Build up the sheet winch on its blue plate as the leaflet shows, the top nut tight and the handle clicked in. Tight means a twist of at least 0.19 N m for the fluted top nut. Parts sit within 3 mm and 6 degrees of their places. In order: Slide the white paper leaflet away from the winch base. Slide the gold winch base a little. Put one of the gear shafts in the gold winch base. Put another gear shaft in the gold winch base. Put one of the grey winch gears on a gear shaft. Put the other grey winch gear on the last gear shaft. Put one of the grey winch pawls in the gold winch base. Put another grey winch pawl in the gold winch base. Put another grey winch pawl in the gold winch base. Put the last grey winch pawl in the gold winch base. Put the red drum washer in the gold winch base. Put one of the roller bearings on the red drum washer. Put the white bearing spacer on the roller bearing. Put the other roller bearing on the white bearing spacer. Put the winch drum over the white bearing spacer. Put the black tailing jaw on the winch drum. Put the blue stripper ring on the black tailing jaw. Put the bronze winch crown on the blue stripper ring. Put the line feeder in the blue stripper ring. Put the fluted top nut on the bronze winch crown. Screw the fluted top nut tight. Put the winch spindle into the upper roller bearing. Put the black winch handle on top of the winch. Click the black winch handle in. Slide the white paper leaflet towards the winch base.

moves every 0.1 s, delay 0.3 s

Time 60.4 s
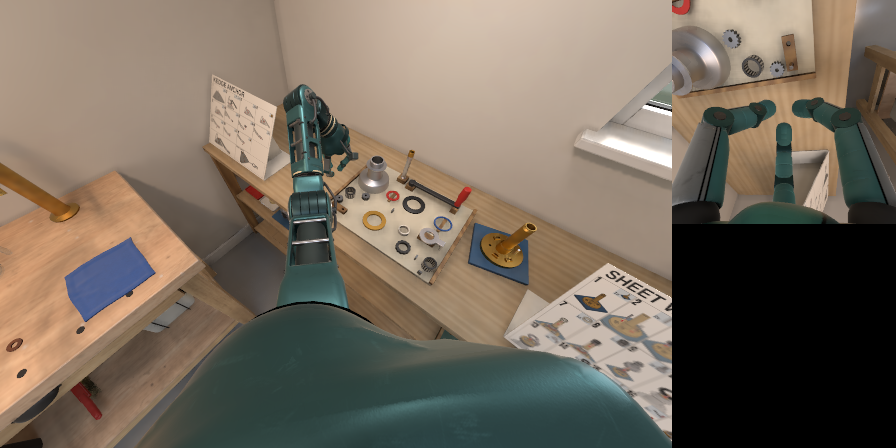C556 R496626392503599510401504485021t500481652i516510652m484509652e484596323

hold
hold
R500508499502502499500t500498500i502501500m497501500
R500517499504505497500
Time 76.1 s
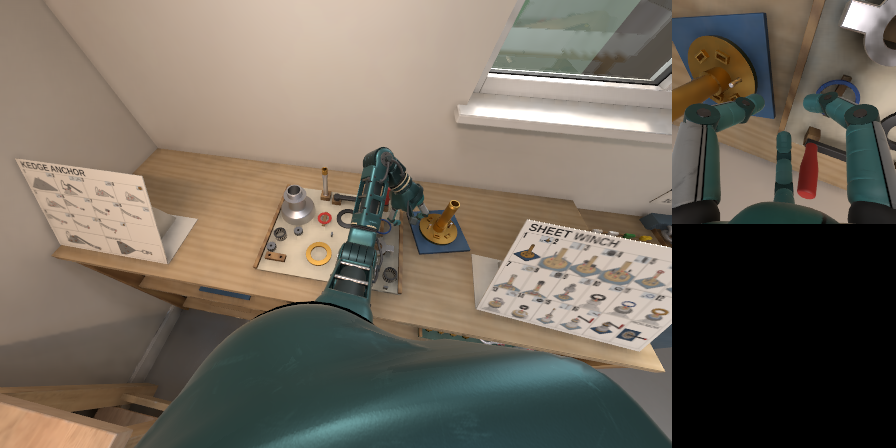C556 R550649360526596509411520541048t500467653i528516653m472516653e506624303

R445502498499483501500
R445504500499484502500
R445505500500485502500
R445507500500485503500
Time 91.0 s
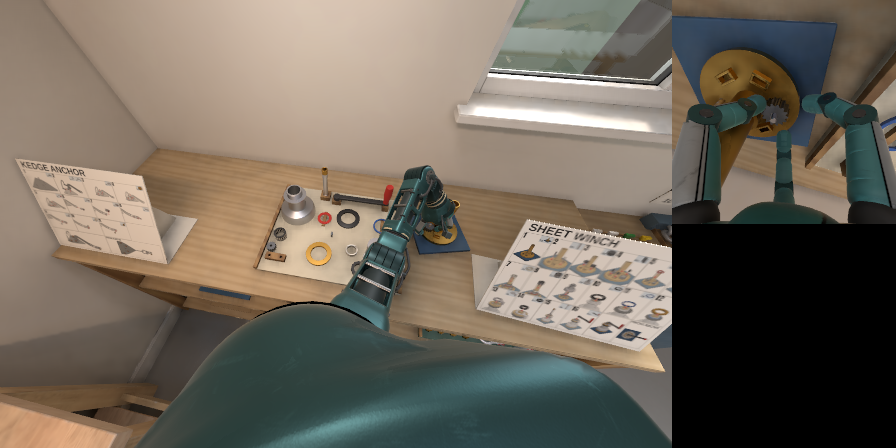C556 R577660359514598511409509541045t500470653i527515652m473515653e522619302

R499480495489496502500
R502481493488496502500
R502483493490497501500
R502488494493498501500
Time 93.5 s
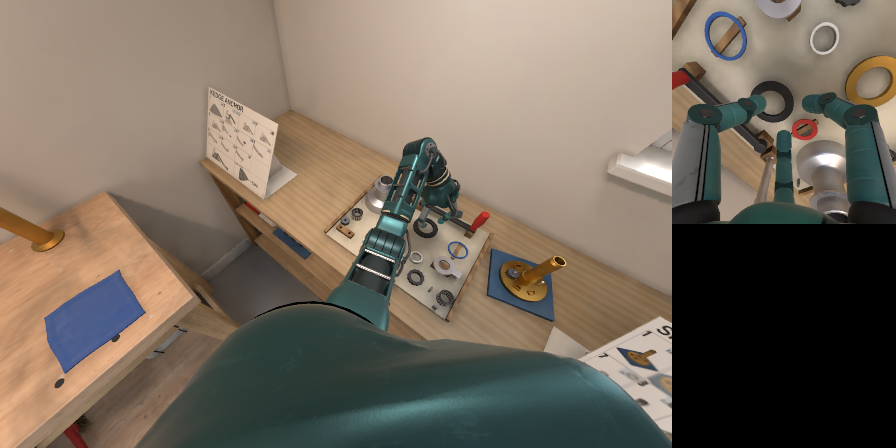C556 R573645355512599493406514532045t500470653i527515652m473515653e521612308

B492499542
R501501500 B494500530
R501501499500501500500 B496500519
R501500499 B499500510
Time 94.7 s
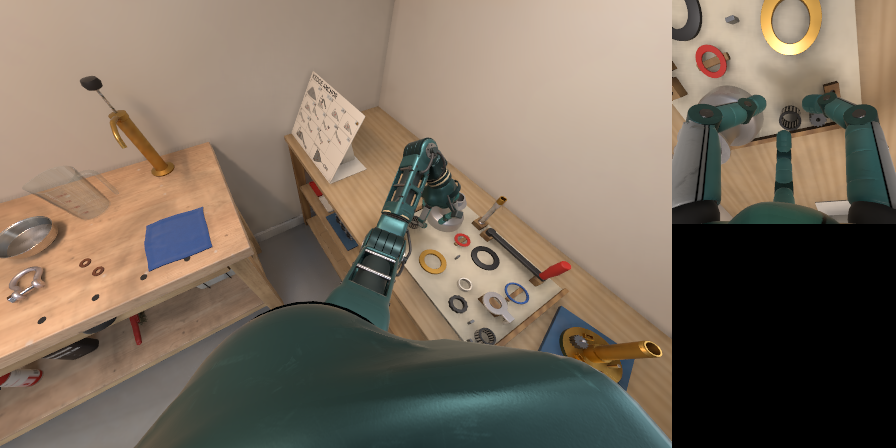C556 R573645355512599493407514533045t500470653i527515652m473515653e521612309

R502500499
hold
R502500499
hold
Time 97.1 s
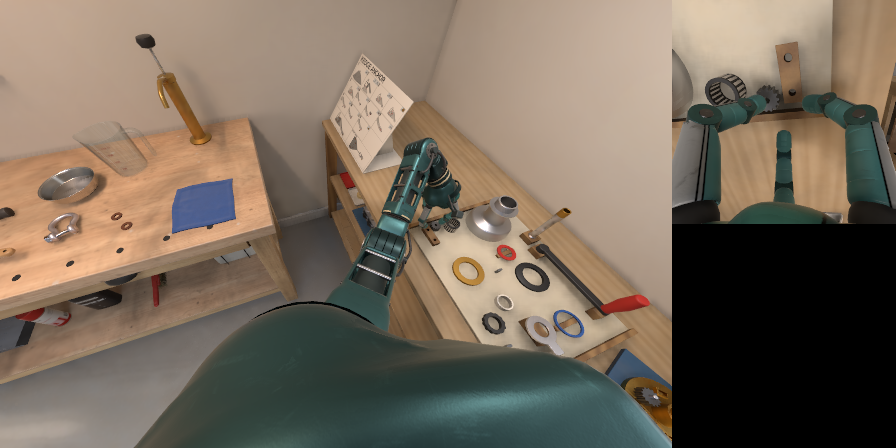C556 R574644354511599490406514531045t500469653i527516652m473516653e524609310

R509494497490494502500
R506503498493496501500
R503510499
R501509500499499500500
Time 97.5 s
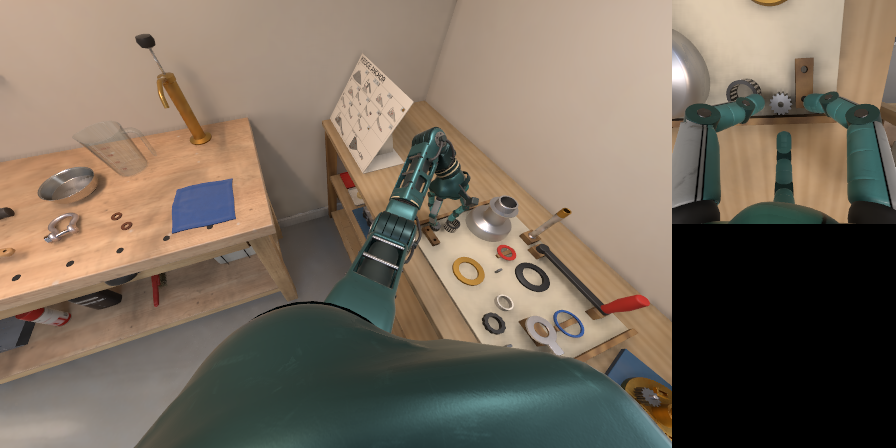C556 R579640353510596475403515520049t500468653i528516652m472516653e527600314

hold
hold
hold
R499506500
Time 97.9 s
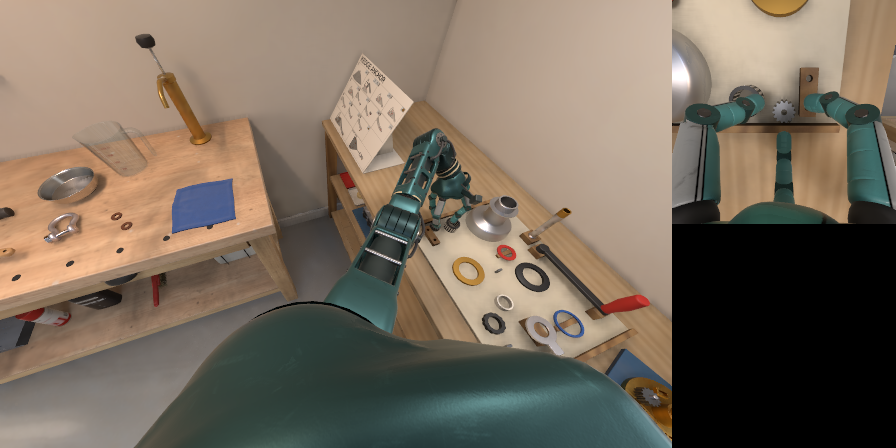C556 R581643353510595470403515516049t500468653i529516652m472516653e528599314

R499512500
R500514500
R500510500
R501505497
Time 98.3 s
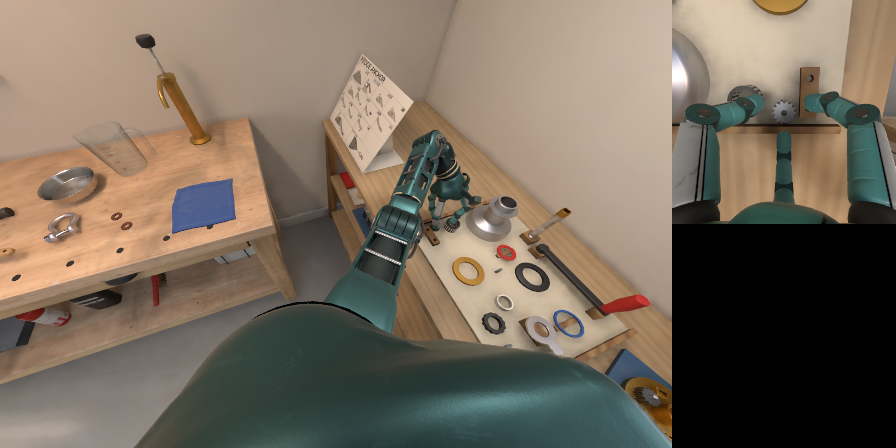C556 R580645353510595471403515516049t500468653i529516652m472516653e528599314

R501502495
R502501493
R503501492
R504501489
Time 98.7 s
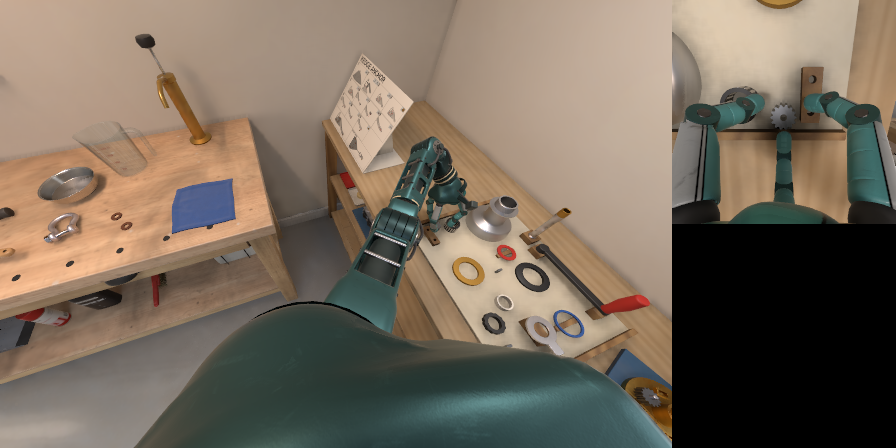C556 R581648352510595471403515516049t500468653i529516652m472516653e528601313

R505501487
R505501485
R505500485
R505500485
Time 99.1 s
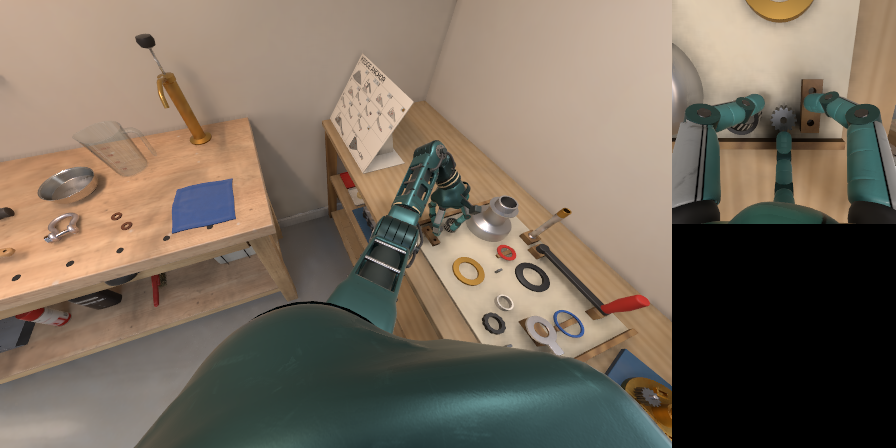C556 R582648348510595471403515516049t500468653i529516652m471516653e528606310

R505500486
R505500486m501500499
R504500487
R503500492
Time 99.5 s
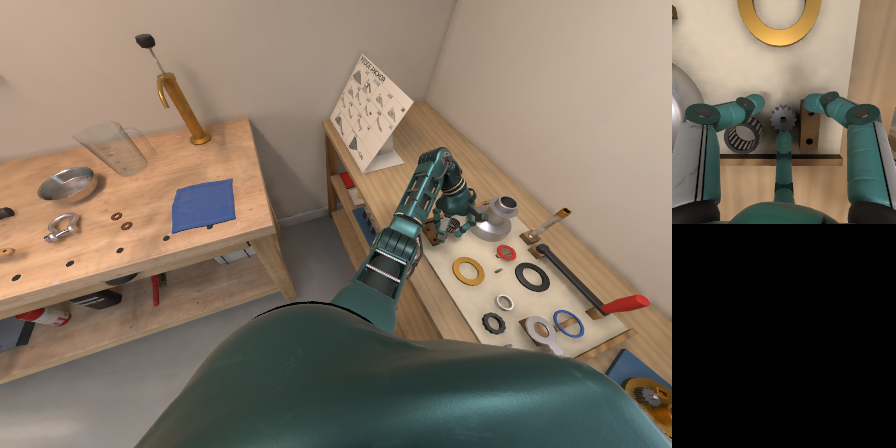C556 R584648342510595471403515516049t500468653i529516652m471517653e529611306

R501500497
Rm500500501
hold
R500499500
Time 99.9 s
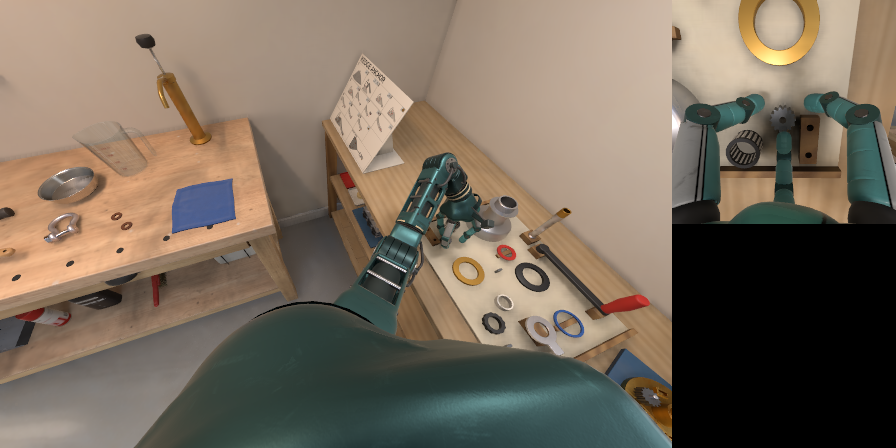C556 R586648338510595471403515516048t500468653i529516652m472516652e529613304

R500493501501500501500
R500486503502499502500m499500500
R502484503504499504500
R503488502506498506500
R505492501509498508500
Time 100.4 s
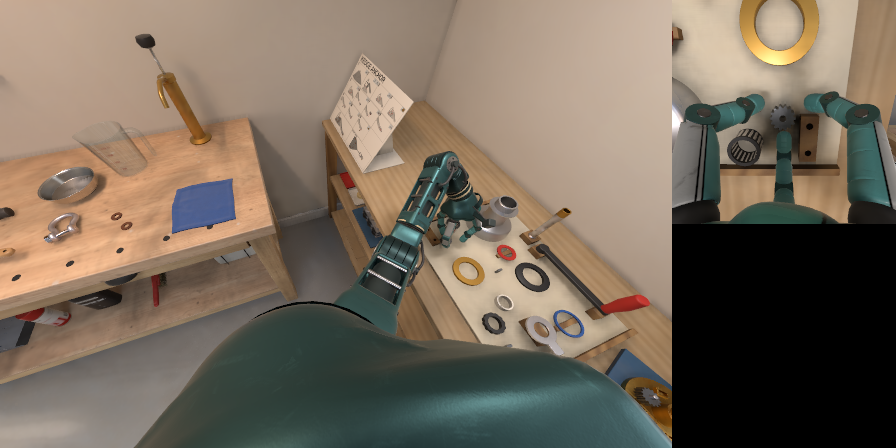C556 R586645339509596472402514516049t500468653i529516652m472516653e530612304

R506494501511497510500
R507497500513497512500
R506499499513497511500
R504503499511497509500
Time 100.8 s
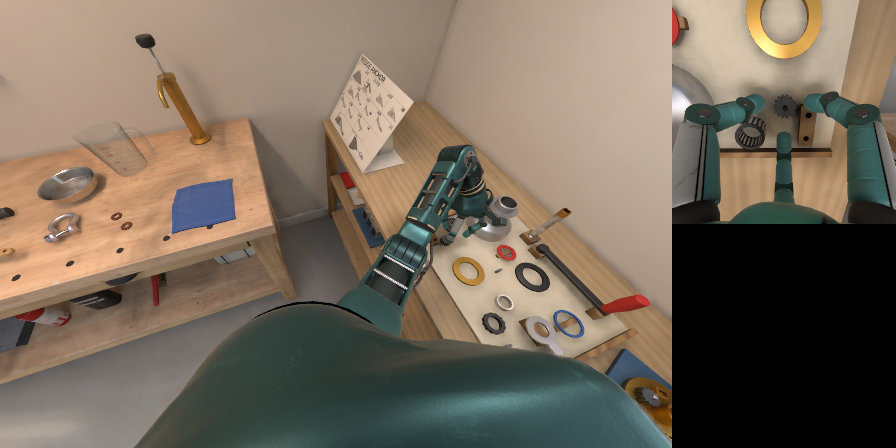C556 R587642340499599484401502514049t500468653i529516652m471517653e534611302

R502507499508498507500
R501512499505499505500
R501514499503499503500
R500510500
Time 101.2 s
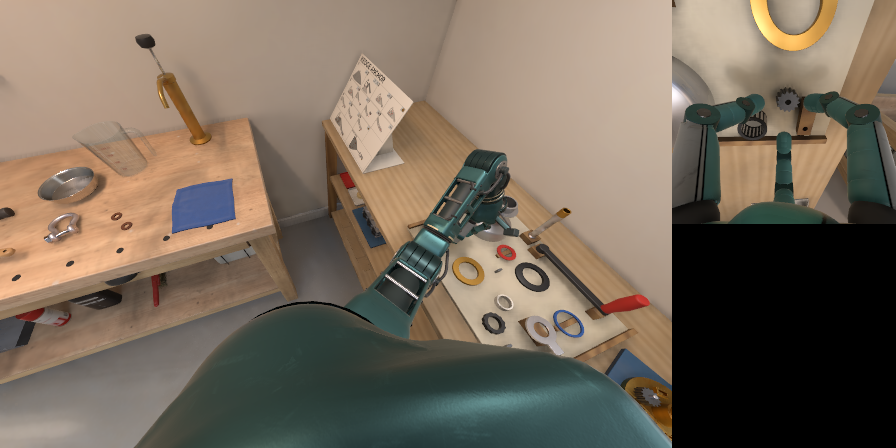C556 R588643340486599499401487509049t500468653i529516652m471517653e539611298

R500504500
hold
hold
Rt500505502
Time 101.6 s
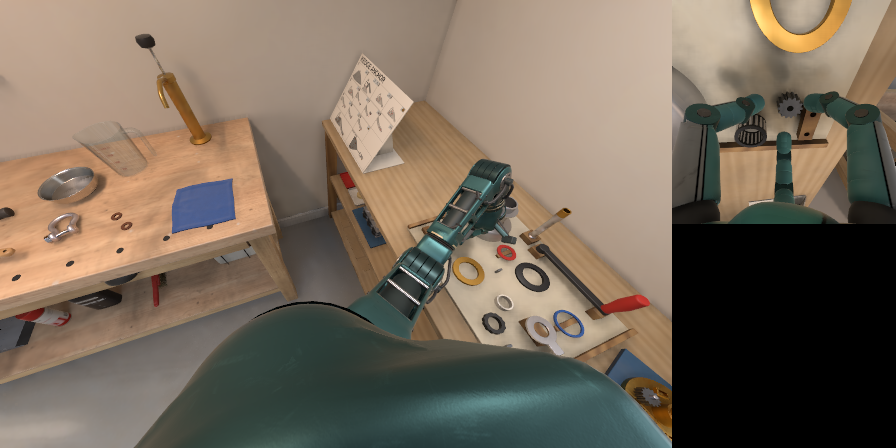C556 R589647340484599501402484508049t500468653i529516652m471517653e540613296

hold
Rt500507501
Rt500509499
Rt500510498
Rt500508498
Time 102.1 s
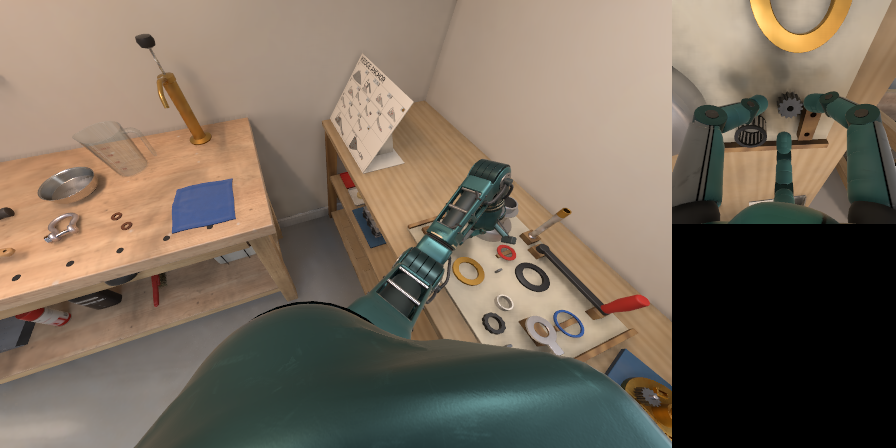C556 R589647340484599501402484508045t500473654i529516652m471517653e540613296

hold
Rt500502500
hold
hold
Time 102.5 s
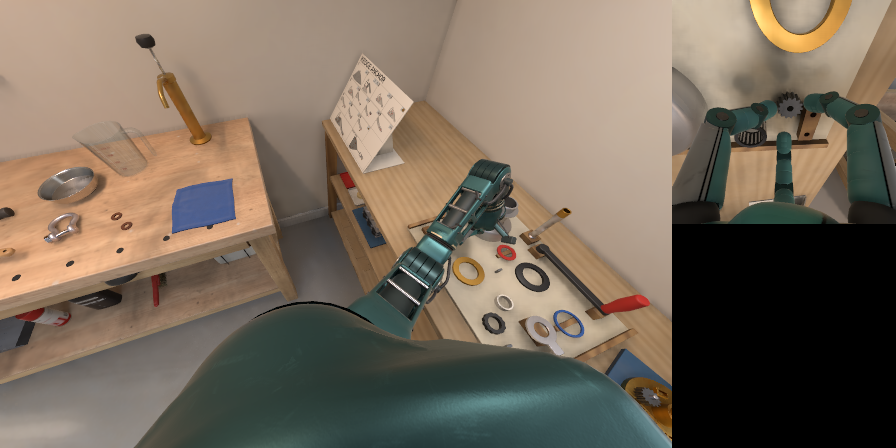C556 R589646340484599501402484508038t500484652i529516652m471517653e540613296

hold
R500507500
R500513500501501500500
R500516500
R500514500
R500509499
hold
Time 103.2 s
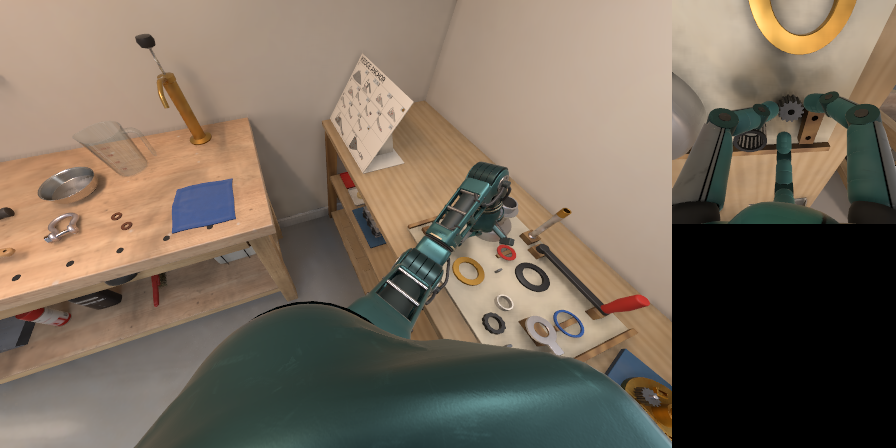C556 R589650340484599502402484508038t500484653i529516652m471517653e539614295

Rt500499500
hold
Ri495497500m505497500
Ri495497501
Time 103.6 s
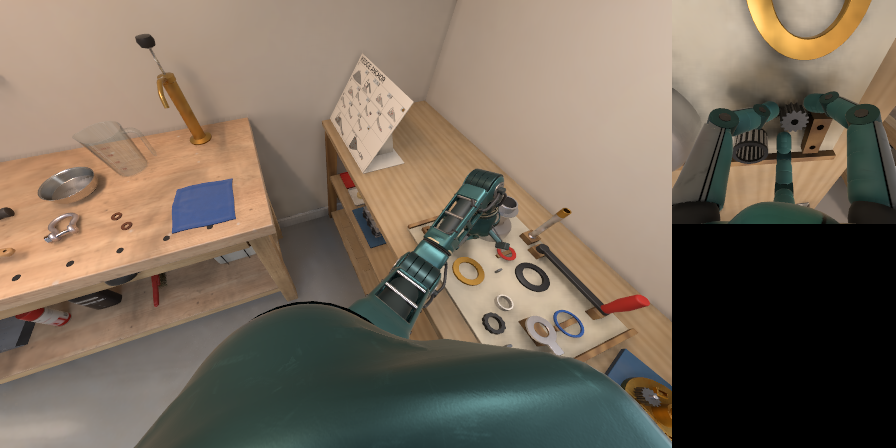C556 R589653340484599502402484508038t500485652i529516652m471517653e539615294

Rt500498501i495497500m505497500
Ri495497500m505497500
Rt500498502
Ri495497499m505497499
Ri493496498m507496498
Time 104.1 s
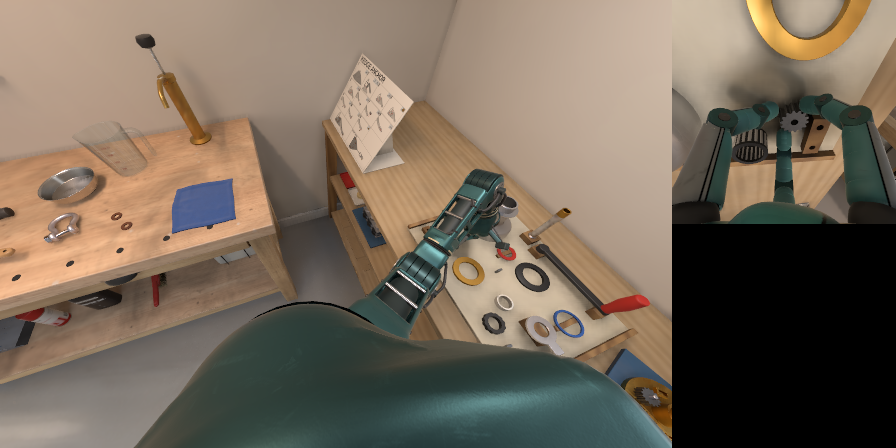C556 R589653340484599502402484508029t500484652i523513653m477513653e539615294

Ri492495498m508495498
Rt500497500i492495497m509495497
Rt500497499i491495496m509495496
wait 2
Rt500503501i497499499m503498499
R500499501t500505501i496498498m504498498
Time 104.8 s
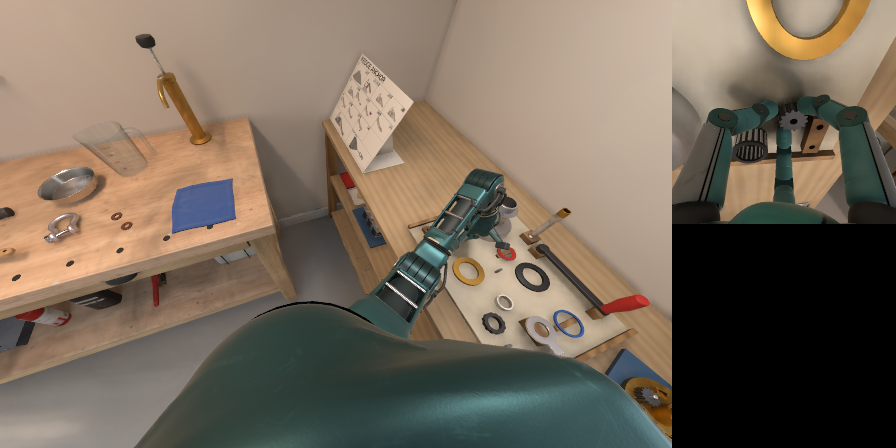C556 R589653340484599502402484508029t500483652i522513653m478513653e539615294

R500491502t500505501i495497498m505497498
R500481504t500504500i493496497m507496497
R500469510500501501500t500499499i491495496m509495496
R499462516500502501500t500497499
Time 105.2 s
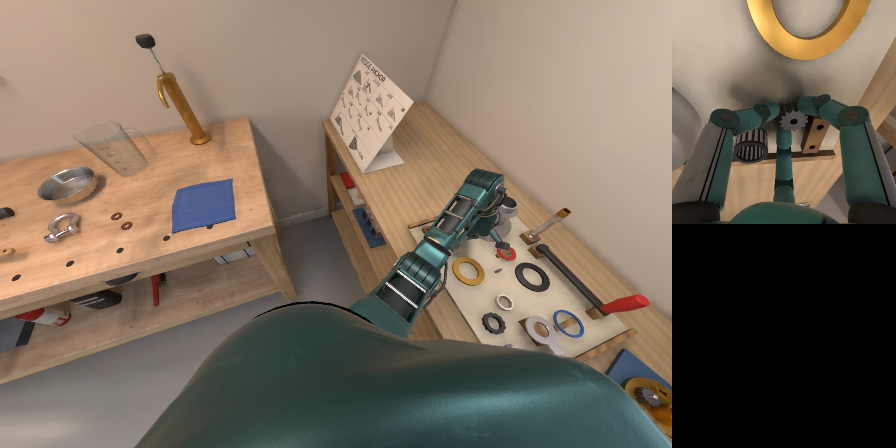C556 R589652340484599502402483508027t500486653i522513653m478513653e539615295

R499456521501503501500
R499454523501504501500
R500451524501505500500
R500450523501505499500
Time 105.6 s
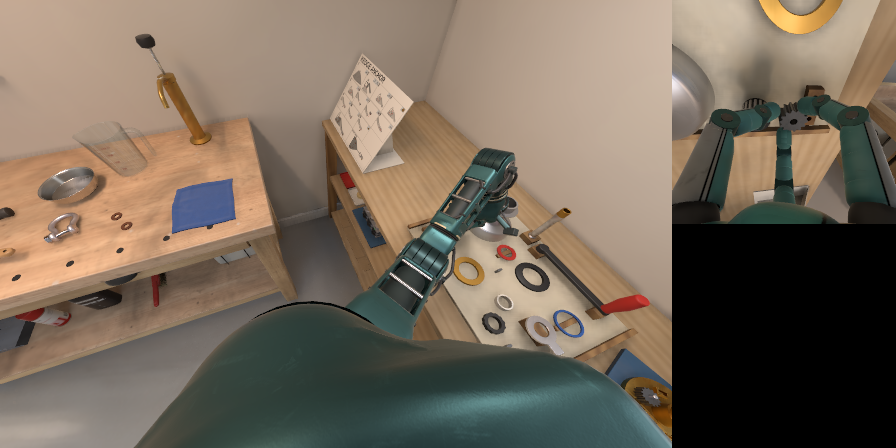C556 R589637346483598503402482511027t500485652i522513653m478513653e542605301

R501452520501505498500
R503457516501505497500
R503467512501504497500
R503477508
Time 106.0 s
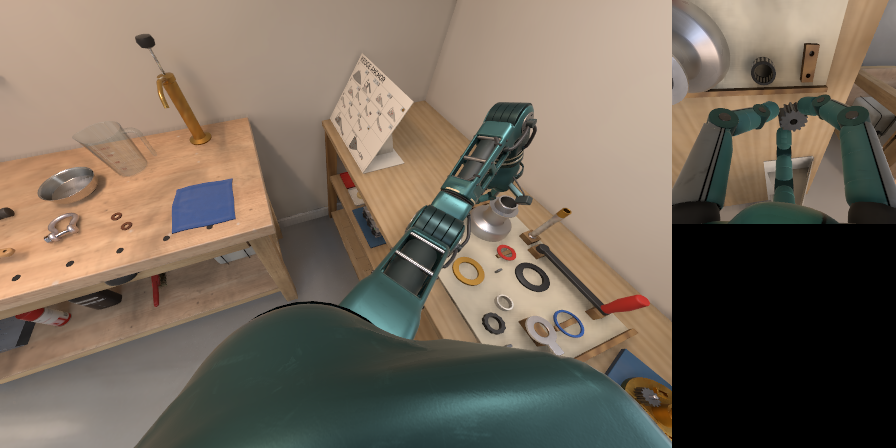C556 R589617355484599505403483517027t500485652i522513653m478513653e544587309

R502488503500501499500
R501495501
hold
hold
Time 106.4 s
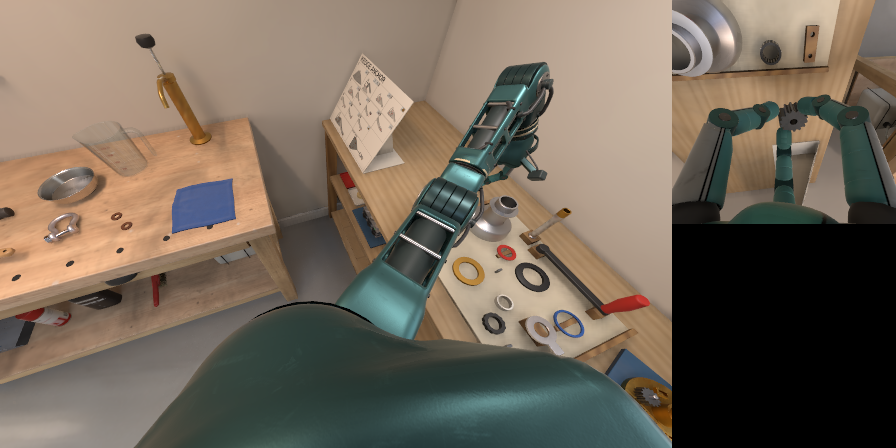C556 R590607359487599507403486521027t500485652i522513653m478513653e544577312

B497500497
B488500487
B475501473
R503498496 B461501457
R504497494501501500500 B450502446
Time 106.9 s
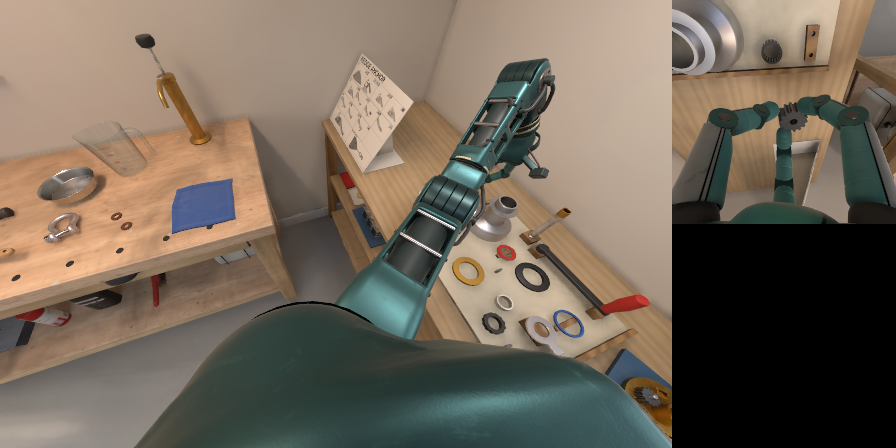C556 R590607359487599506403486521027t500485652i522513653m478513653e545577310

R503497495 B441503437
B436504430
R500499498 B434504428
B435504430
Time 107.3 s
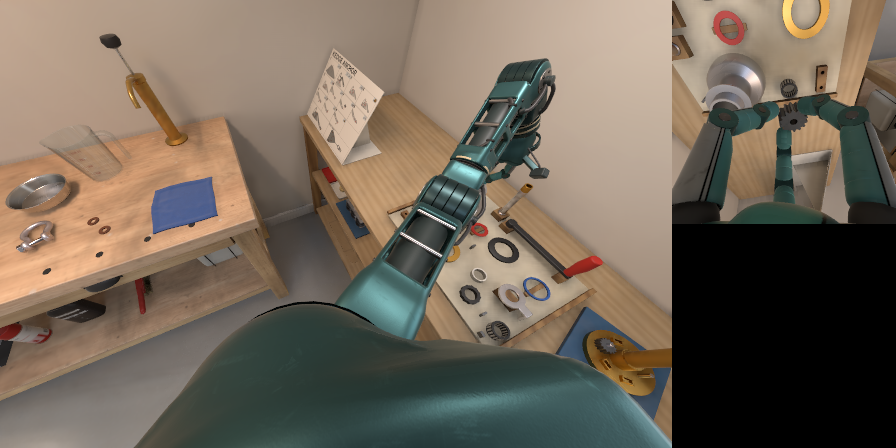C556 R590607359488599507403487522027t500485652i522513653m478513653e547577307

B438504434
B445503441
R498500501 B455502452
R496500503 B466502465
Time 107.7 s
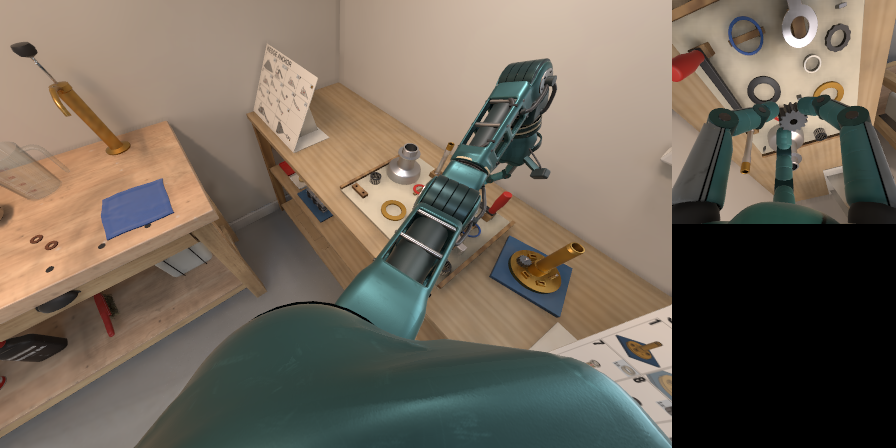C556 R591607359488599507403486522027t500485652i522513653m478513653e547577308

B480501479
B493501491
R497501504 B500501489
B501501478
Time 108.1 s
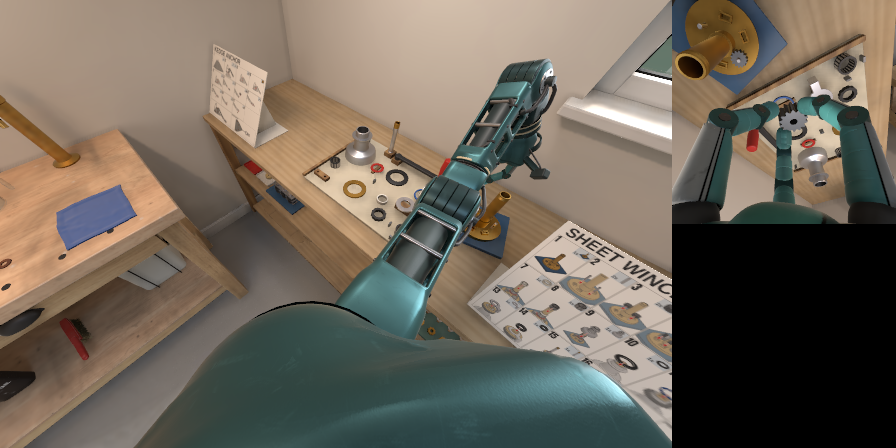C556 R590607359488599507403486522027t500485652i522513653m478513653e545577312

R500500500 B500501474
B501501482
B507501486
B518500476
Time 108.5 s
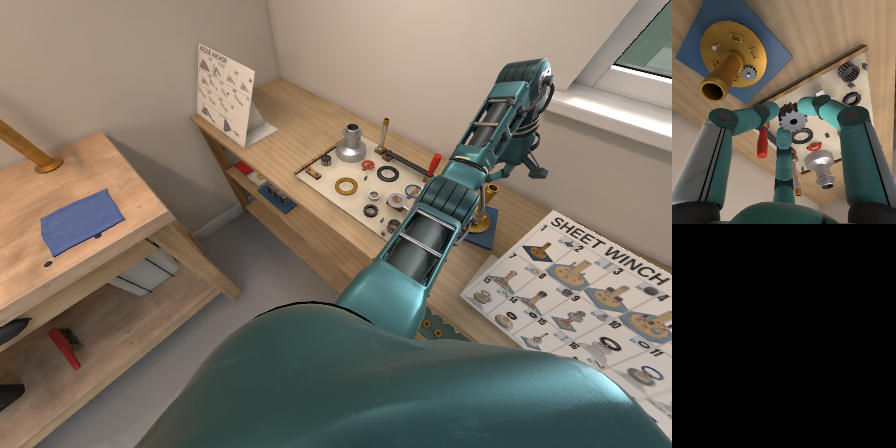C556 R590607359488599507403487522027t500485652i522513653m478513653e546577311

B532499457
R500502503 B543498440
B551497431
B554497426
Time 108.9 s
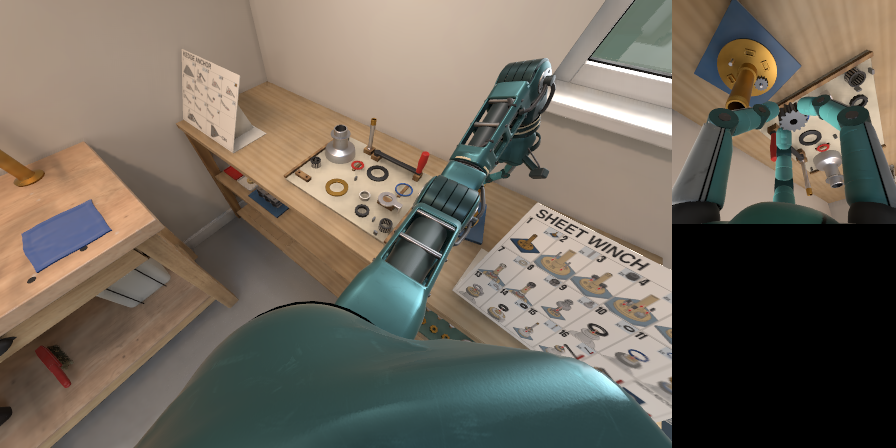C556 R590606359488599507403486522027t500485652i522513653m478513653e545577314

B554497427
B549497432
B541498442
B529498458
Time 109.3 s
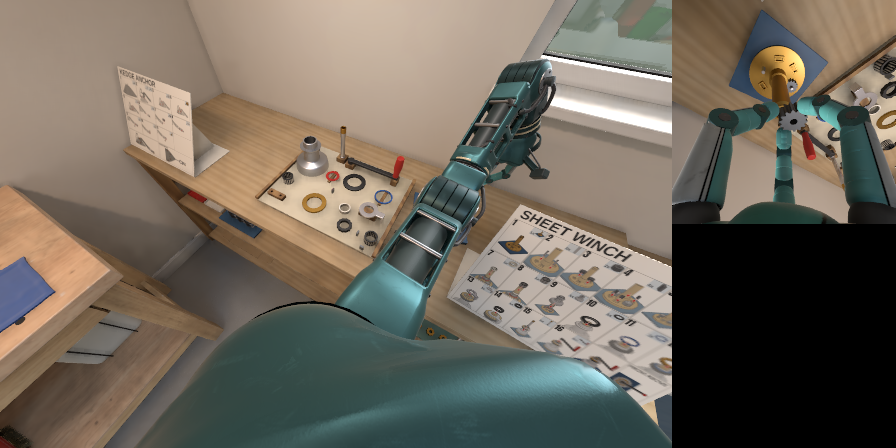C556 R591607359488599507403487522027t500485652i522513653m478513653e546577313

B516499476
R500498498
R498498498
R498498499
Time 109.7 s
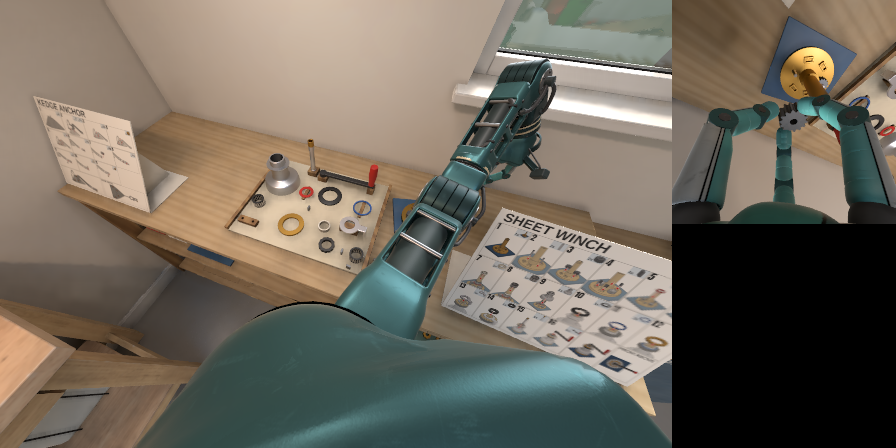C556 R591607358488599506403487522027t500485652i522513653m478513653e545577311

hold
hold
hold
R500499499500499500500
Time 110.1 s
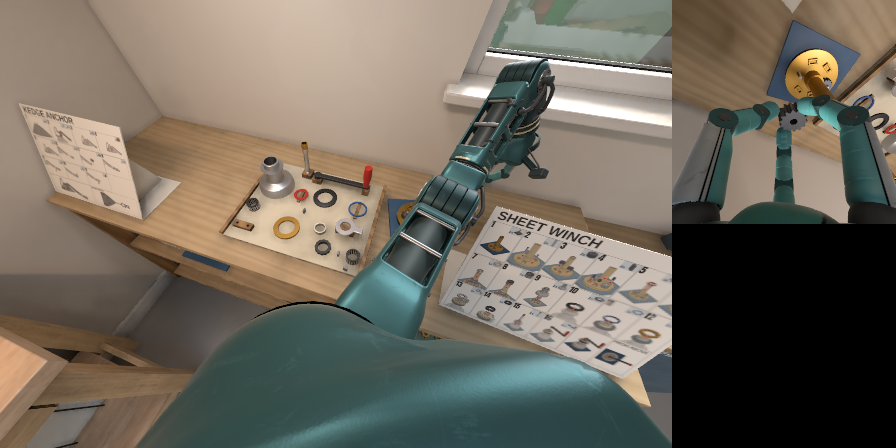C556 R590607359488599507403487522027t500485652i522513653m478513653e544577312

hold
hold
hold
R498510501499499500500
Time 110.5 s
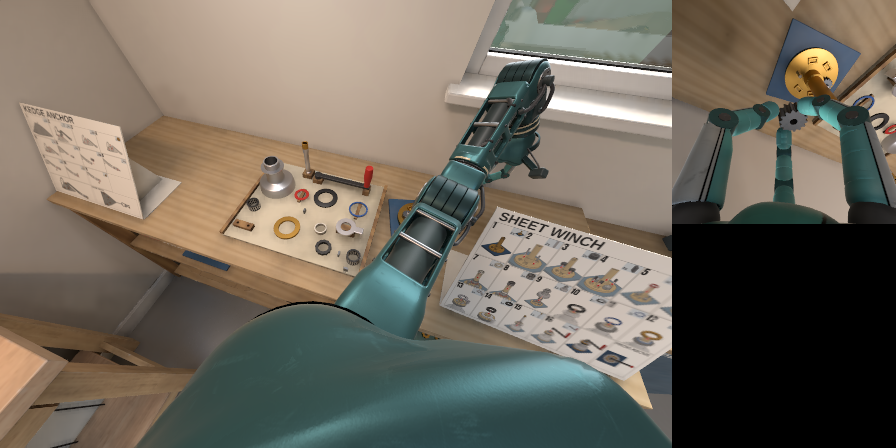C556 R590607359488599507403487521027t500485652i522513653m478513653e544577312

R496522501499498501500
R494536502499497502500
R493544503499496502500
R491547502498495502500
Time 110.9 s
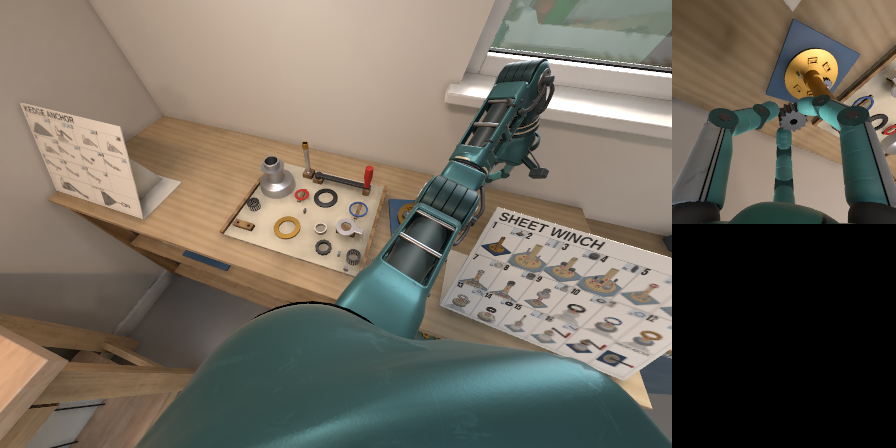C556 R590610359488599506403487520027t500485652i522513653m478513653e544580312

R490544501498495502500
R486535501
R483526501
R484520501
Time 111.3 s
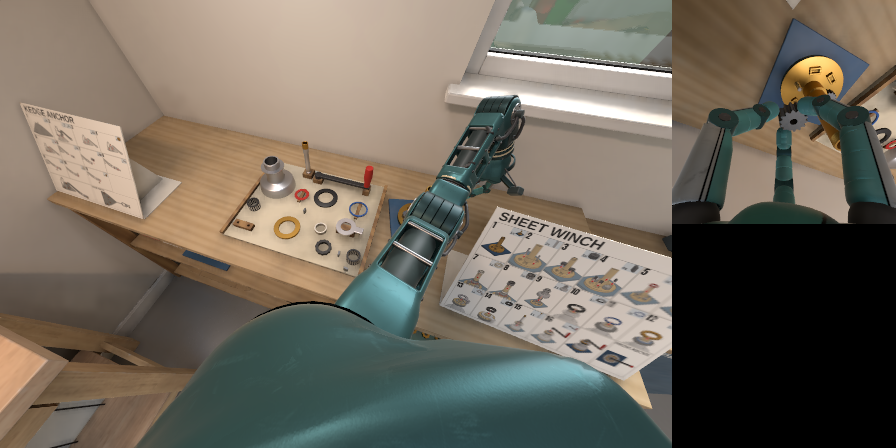C556 R587627360484599503402484515027t500485652i522513653m478513653e541590310

R489516501
R495509500
R499503500
hold
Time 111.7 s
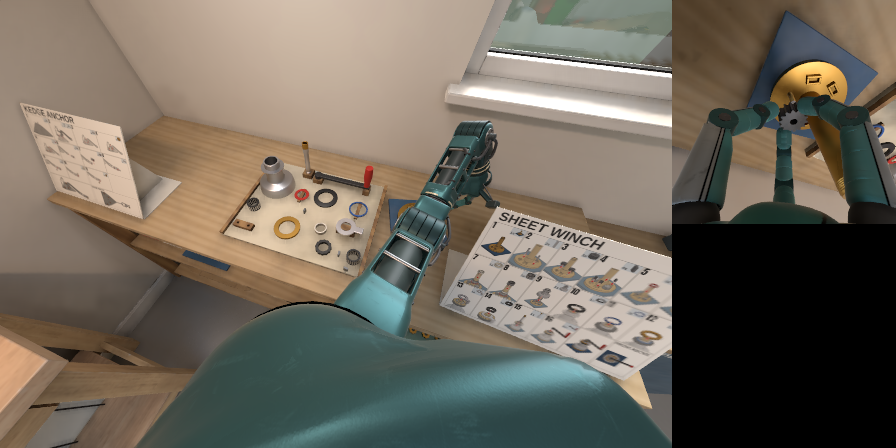C556 R581638360484599502402483513027t500485652i522513653m478513653e537598309

hold
hold
R499502499
R499504499501500500500
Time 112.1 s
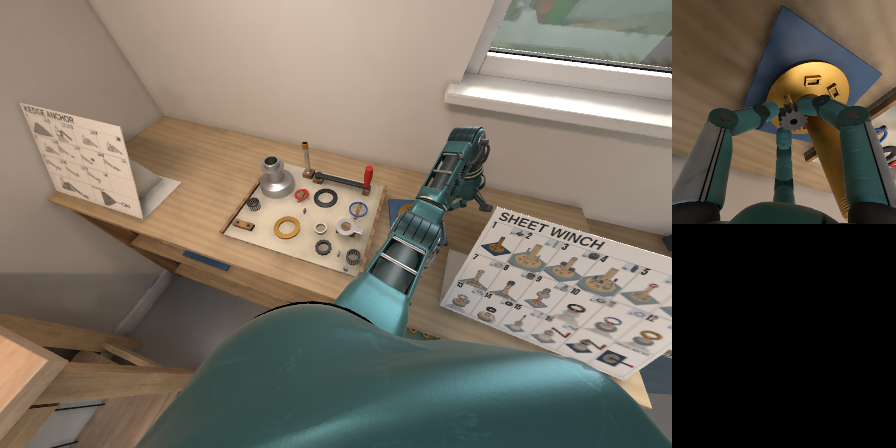C556 R580640361484599502402483513027t500485652i522513653m478513653e536599309

R499506499
R499505500
R499506500
R499506500
R500506500
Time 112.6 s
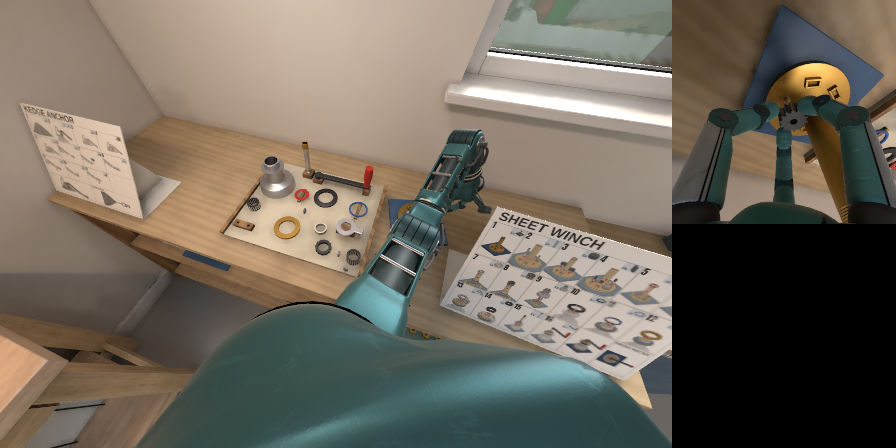C556 R580642360484599503402483513027t500485652i522513653m478513653e536600308

R500505500
R500506500
R500506500
R500505500
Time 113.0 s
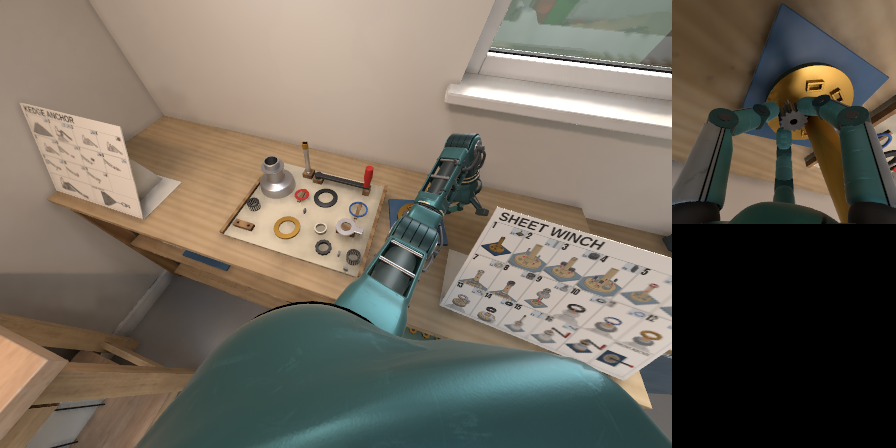C556 R579644360484599503402483513027t500485652i522513653m478513653e536601308

R500505500
R500505500
R500506499
R500505499
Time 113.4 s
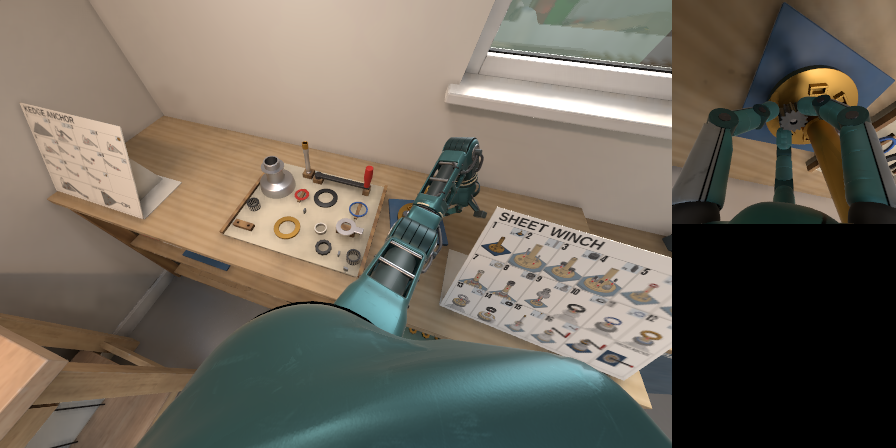C556 R579647360484599503402483513027t500485652i522513653m478513653e535602308

R500503500
hold
hold
hold
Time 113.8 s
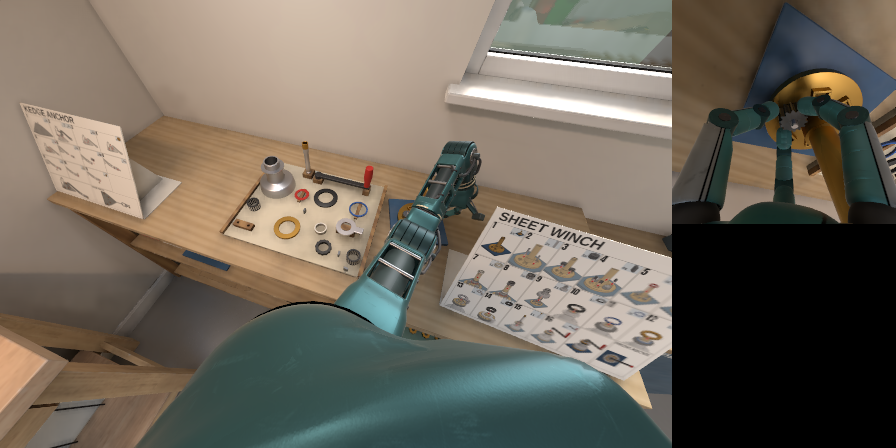C556 R579649360484599503402483513027t500485652i522513653m478513653e535603307

Ri499499500m501500500
Ri499500500
Rt500499500i501500500m499500500
Rt500498500i501501499m499501499
Rt500497500i502501499m498501499
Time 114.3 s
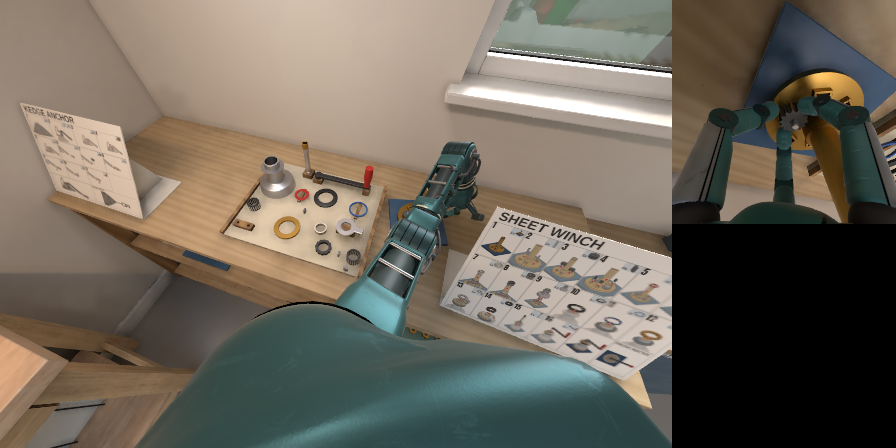C556 R579649360484599503402483513029t500485652i523513653m477513653e535603308

Rt500496500i502501500m498501500
Rt500487500i506504500m494504500
Ri505503500m496503500
Ri502501500m498501500
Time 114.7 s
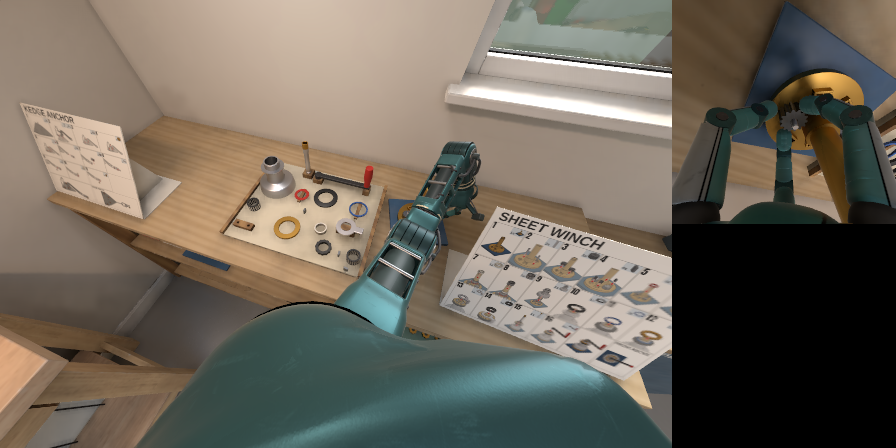C556 R579649360484599503402483513034t500481652i525514652m475514652e535603308

Ri498499500m502499500
hold
hold
hold
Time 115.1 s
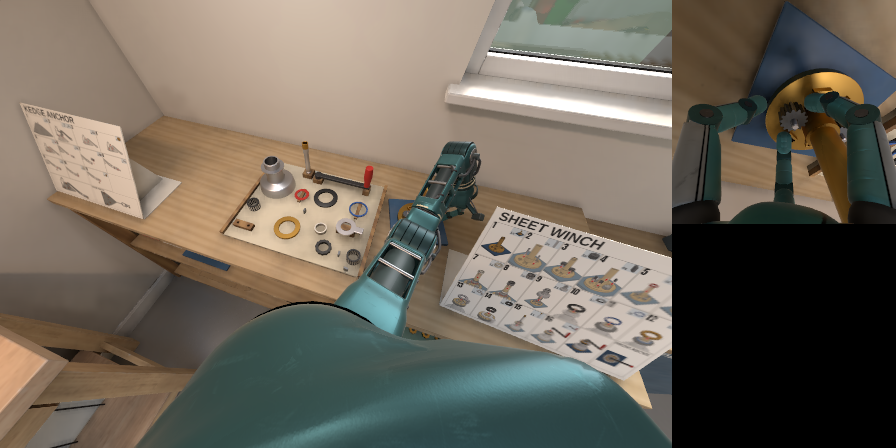C556 R579649360484599503402483513046t500470652i528516653m473516653e535603308

hold
R501495500
R502487499
R507478499
R515473498
R521467497502503499500
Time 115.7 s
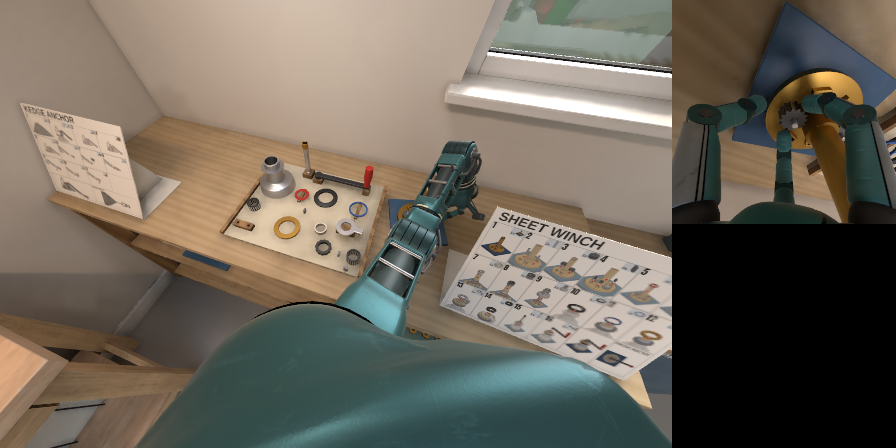C556 R580647360484599503402483513044t500470652i527515653m474515652e536602308

R522461495503508497500
R519457495504512496500
R513458497505514497500
R507463502506516498500
